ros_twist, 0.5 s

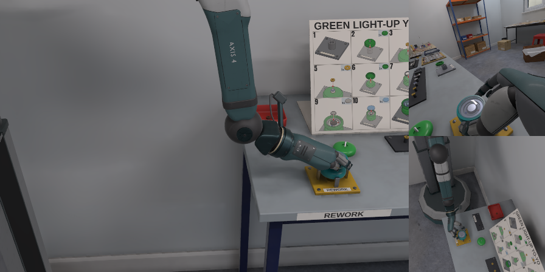R 670 -78 63, 67 43 -60, 54 -84 0, 33, tips 15 14 124, 15 79 125, 6 45 63. Camera 263 -808 627, 14 83 -53, 98 -17 -2

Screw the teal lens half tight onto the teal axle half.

twist: {linear: {x: 0.000, y: 0.000, z: -0.001}, angular: {x: -0.03, y: 0.04, z: 0.01}}
gripper: {position: 0.037}
thumb: {thumb_x: -0.003, thumb_y: -0.033, thumb_z: 0.002}
index: {index_x: -0.002, index_y: 0.036, index_z: 0.004}
middle: {middle_x: 0.000, middle_y: 0.000, middle_z: 0.000}
